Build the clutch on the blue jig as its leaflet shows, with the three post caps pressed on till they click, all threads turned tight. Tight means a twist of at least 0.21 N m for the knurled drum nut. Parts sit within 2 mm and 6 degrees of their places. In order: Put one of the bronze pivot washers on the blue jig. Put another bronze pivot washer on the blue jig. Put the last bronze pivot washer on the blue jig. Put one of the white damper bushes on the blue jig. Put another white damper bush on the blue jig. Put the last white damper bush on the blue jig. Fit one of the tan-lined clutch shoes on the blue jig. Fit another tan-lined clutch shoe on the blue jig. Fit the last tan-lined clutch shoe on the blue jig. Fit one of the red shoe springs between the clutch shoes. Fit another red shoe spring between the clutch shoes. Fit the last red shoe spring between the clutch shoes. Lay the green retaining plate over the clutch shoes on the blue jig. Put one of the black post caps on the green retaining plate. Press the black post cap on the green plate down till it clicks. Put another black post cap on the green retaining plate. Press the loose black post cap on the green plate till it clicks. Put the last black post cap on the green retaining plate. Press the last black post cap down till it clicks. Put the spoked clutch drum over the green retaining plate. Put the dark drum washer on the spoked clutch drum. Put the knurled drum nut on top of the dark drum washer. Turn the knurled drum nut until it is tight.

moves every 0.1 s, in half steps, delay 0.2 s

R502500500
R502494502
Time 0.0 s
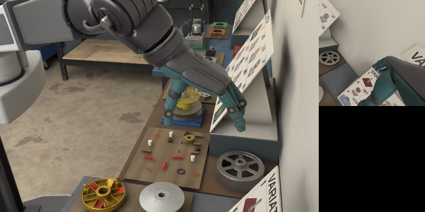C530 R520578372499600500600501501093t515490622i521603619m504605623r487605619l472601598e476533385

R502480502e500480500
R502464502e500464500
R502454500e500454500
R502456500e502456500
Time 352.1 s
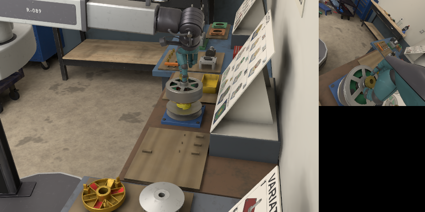C530 R520625517502600492491508599020t515521622i515575623m506537587r491532578l482532570e501569499

hold
Rt500501500i500501500
Rt500505500i500497500
hold
hold
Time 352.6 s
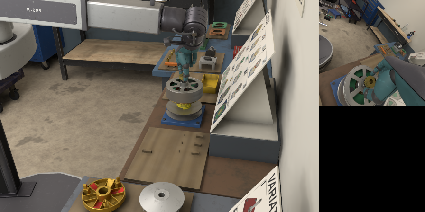C530 R520625518502600492479508597019t515521622i515575623m506537587r491532578l482532570e504569499

Rt500499500i500497500
hold
Ri500497500
Ri500497500
hold
Ri500497500
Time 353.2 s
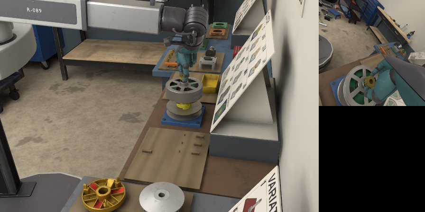C530 R520625518502600492479508598015t515523622i515570623m506537587r491532578l482532570e504569499

Ri500497500
Ri500496500
Rt500505499
Rt501513497i501489498m500498496r500499496l501500498
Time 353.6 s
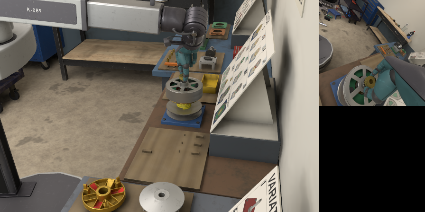C530 R520625518502600492479508598014t515523622i515567623m506537587r491532578l482532570e504569499

R502502498t502520494i503481495l502499496
Rt502520493i503479494m500498496r500499496
R502500498500504500500t502521494i504478494m500498496r500499496l502499496
R502500500500530500500m500498496r500499496l501499496
R502500500502562500500m500499496r500499496
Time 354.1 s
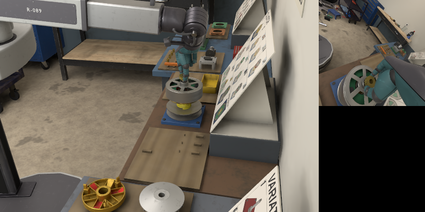C530 R520625518502600492479508598009t515526621i515565623m506535583r492531575l483531567e504569499

R502500500502588500500t503521493m500499496r500499496l501499496
R502500500500604500500m500499496r500499496l501500497
R502500500500610500500t505521493m500499496r500499496l501500497
R502500498502612498500m501499496r500499496
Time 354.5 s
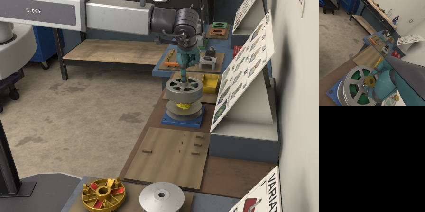C530 R520625518498600492521508598008t513526622i518565623m506533579r492530571l483530562e495569498

R502500498502612498500m501499496r500499496l500501498
R502500500500612498500
R502500500500612498500t506520493m500500497r500500496l500501499
R500500500500610498500
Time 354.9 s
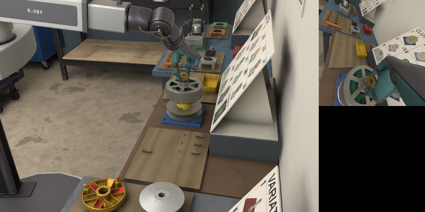C530 R520625518493600496581508558007t514527622i517566623m507532574r492529568l484530559e478569505

R500500500500610500500
R502500500500612500500
R502500500500612500500
R502502500500612500500
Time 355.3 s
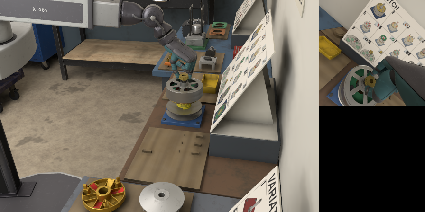C530 R520625517492600503594509468007t514527621i517566623m507532571r492528565l483531557e472569521

R502502500498612502500
R500500500498612502500t507519494m500501499r500500498
R500502500500612502500
R502502500502612502500
